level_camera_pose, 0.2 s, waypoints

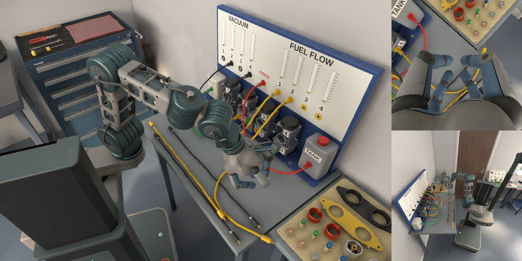R 137 623 433, 45 89 0, -79 39 -48, 28, tips 0 -24 157, 24 0 157, 0 23 158, -24 0 158. Base. Camera 800, -5 70 72, 100 7 0
R534656358545589500421539452028t500500500i500500500m500500500r500500500 B500500500

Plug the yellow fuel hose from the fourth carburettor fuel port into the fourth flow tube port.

R526666350550584479417539460029m500501500
